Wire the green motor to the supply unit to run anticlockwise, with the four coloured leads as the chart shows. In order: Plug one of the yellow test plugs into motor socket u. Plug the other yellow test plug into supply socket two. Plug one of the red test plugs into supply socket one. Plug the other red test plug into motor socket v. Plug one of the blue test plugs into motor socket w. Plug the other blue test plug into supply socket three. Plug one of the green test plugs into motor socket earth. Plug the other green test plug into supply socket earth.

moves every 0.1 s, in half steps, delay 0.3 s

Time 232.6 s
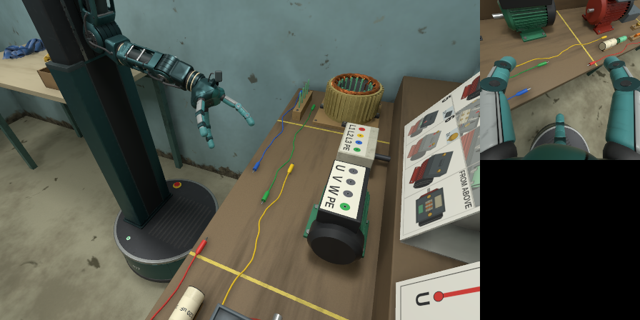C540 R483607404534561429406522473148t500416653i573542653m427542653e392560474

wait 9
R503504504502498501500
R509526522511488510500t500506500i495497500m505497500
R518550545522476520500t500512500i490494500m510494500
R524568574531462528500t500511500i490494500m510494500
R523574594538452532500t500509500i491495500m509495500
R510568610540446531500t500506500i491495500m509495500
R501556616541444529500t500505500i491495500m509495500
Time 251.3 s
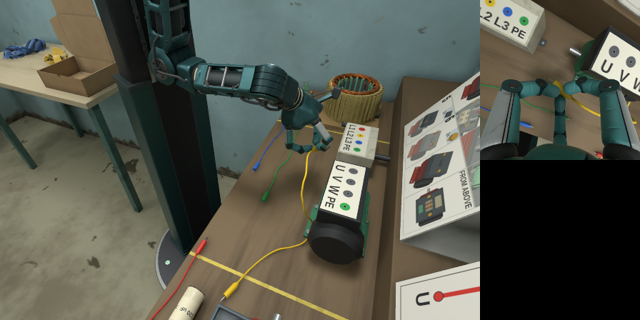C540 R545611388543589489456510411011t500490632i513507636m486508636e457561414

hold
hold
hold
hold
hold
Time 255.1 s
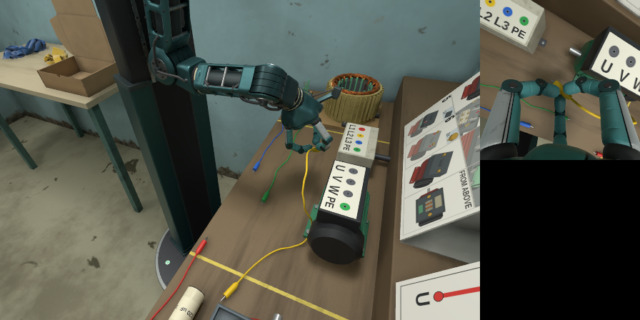C540 R545611388543589489456510411010t500490632i513507636m486508636e457561414

hold
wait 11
R493526514513496502500
R487556527526492506500
R481574533541490511500
R480574532551486514500
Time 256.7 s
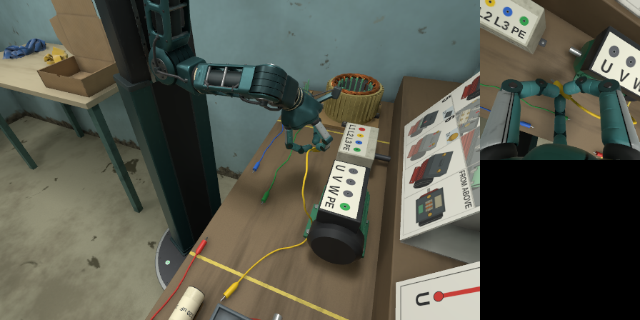C540 R545611388543589489456510411010t500490632i513507636m486508636e457561414

R481568531551486514500
R485562526546488516500
R489558526537490516500
R492552525530492512500
R495544524519494507500
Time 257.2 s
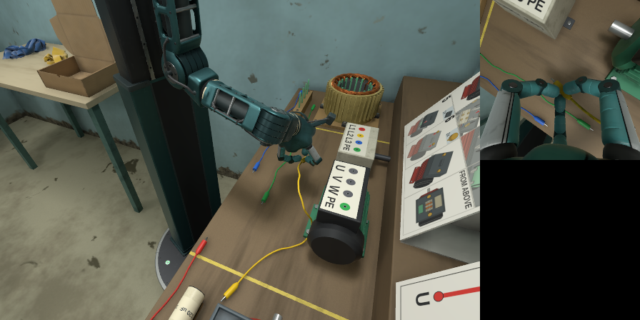C540 R540628396534591525462537415011t500490632i513507636m486508636e466563409

R501538521511496505500
R505534521
R508530520
R509524518
R506520514
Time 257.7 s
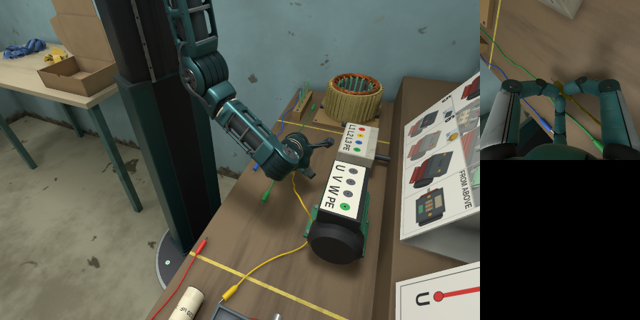C540 R538640403524585547463553424011t500490632i513507636m486508636e478562399

R505514509
R502508505
R501504503t500497502i495497496m505497496
Rt500492503i502501499m499501499
Rt500488504i506504500m495503500
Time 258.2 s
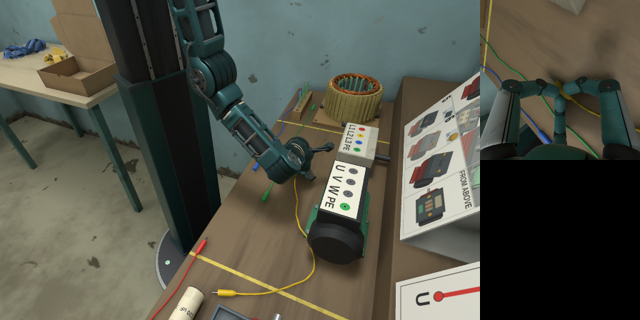C540 R540646407523585548463553424011t500490632i513507636m486508636e482562396

Ri507504501m494504501
hold
hold
hold
hold
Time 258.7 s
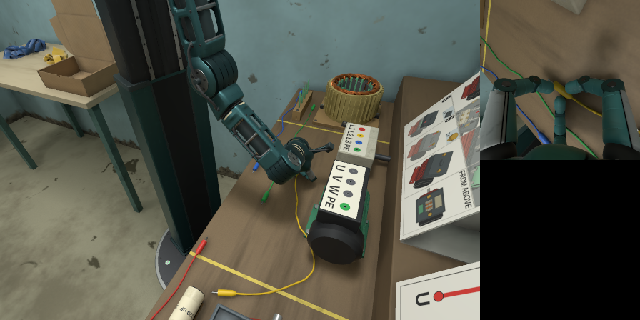C540 R540647408523585548463553424024t500479636i517510636m483510636e483562396

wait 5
R502502501500490500500
R504504500500480500500t500504500i497499500m503498500
R505506498500484500500t500506500i496497500m505497500
R503508499
Rt500504500i496497500m504498500
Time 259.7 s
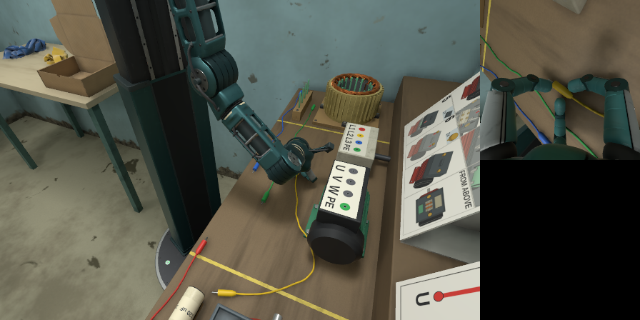C540 R540647408522585548465553423029t500477637i520511637m480512637e484561395

Rt500499500i499500500m501500500
Rt500501498i497498498m503498498
Rt500503498i495497497m505497497
Rt500504498i495497497
hold
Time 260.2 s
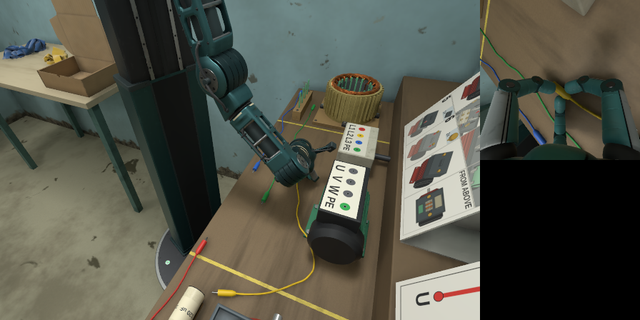C540 R541648407519585549470553420017t500484637i515509636m485509636e488560392

hold
R499494502i496498498m505497498
R501482498t500503498i494496496m507496496
R504466493496500500500
R507452486487502498500
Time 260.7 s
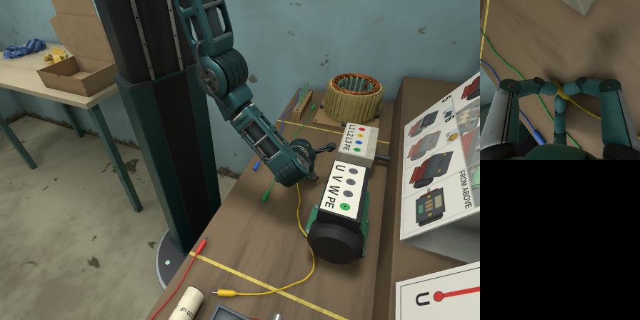C540 R541648407519585549470553420012t500486634i513507635m487508635e488560392

R507444481481506493500t500501500
R510440476478508487500t500500501i493496496
R511440470471510481500
R513438464463512475500i493496495
R517434461452516470500
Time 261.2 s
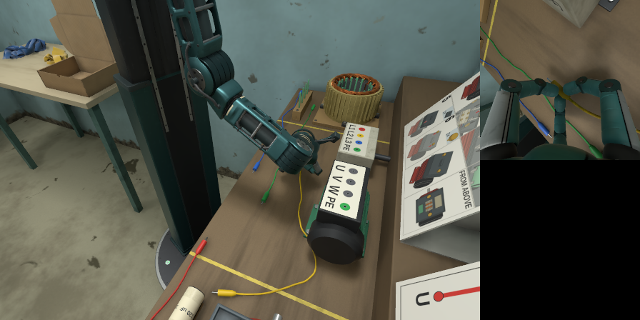C540 R542639405521588542470547417010t500489633i513507635m488507635e479562399

R519430456443516472500
R522428451436516484500m507497495
R526426448437518502500
R529430450441518520500m507497495
R531438451447518534500m507497495
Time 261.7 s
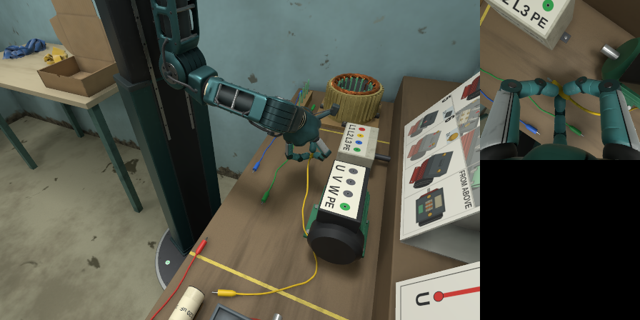C540 R547622394543590505467521408010t500489633i512507635m488507635e462562411

R531446451456520548500m507497495
R531450451464524560500m507497495
R529454450470524565500m507497495
R528458447475524564500t500499501m507497495
R527468446481520553500i493497495m507497495
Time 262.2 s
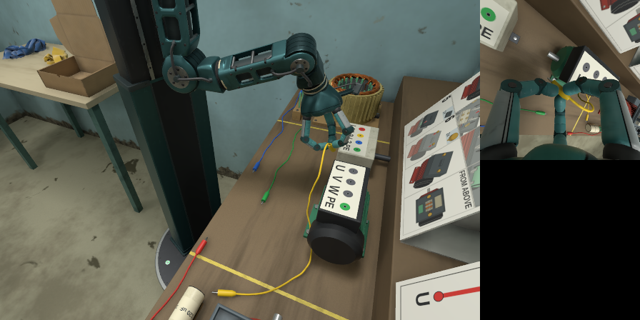C540 R553605380522587455457468416010t500489633i512507635m488507635e469563405

R526482448485514539500i493497495m507497495
R515508461489506522500i493497495m507497495
R507526477i493497495m507497495
R500526491500500500500i493497495m507497495
R502512496i493497495m507497495
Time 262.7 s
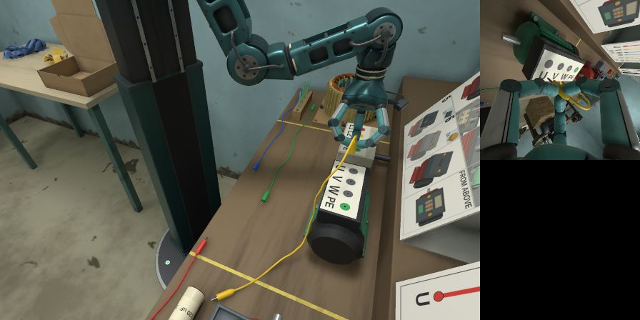C540 R559596366473574438467432434010t500488633i512507635m488507635e505556400

Ri492497494m508497494
Ri492497494m508497494
R500502500t500500501i492497494m508497494
Ri492497494m508497494
Ri492497494m508497494
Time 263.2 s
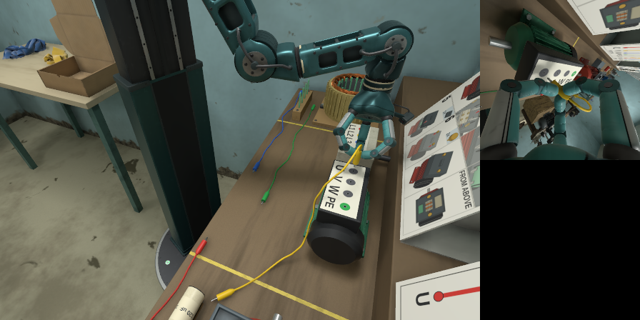C540 R560600363470571437469430436011t500488634i512507635m488507635e508554399

Ri492497494m508497494
Ri492497494m508497494
R498506499498502499500i492497494m508497494
R497512501496502498500i492497494m508497494
R497514501i492497494m508497494
